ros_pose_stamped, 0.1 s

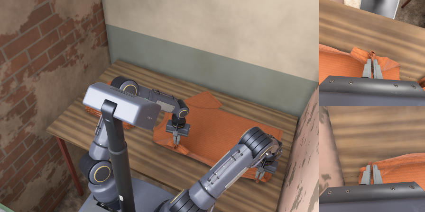R 481 -421 74, -8 1 -100, 2 100 0, 6. L 452 6 144, -8 0 -100, -14 99 1, 4. Base. Camera -422 -322 1340, 63 31 -71, 43 -90 0
right_pose: {position: {x: 0.4806, y: -0.4213, z: 0.0744}, orientation: {x: -0.010, y: -0.999, z: -0.002, w: 0.042}}
right_gripper: {position: 0.0062}
left_pose: {position: {x: 0.4516, y: 0.0057, z: 0.1440}, orientation: {x: 0.070, y: -0.997, z: -0.003, w: 0.041}}
left_gripper: {position: 0.0040}
base: {forward: 0.0000, left: 0.0000, turn_left: 0.000}

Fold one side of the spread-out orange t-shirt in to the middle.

right_pose: {position: {x: 0.4964, y: -0.4216, z: 0.0781}, orientation: {x: -0.010, y: -0.998, z: 0.000, w: 0.061}}
right_gripper: {position: 0.0073}
left_pose: {position: {x: 0.4868, y: 0.0045, z: 0.1511}, orientation: {x: 0.018, y: -0.998, z: -0.004, w: 0.059}}
left_gripper: {position: 0.0008}
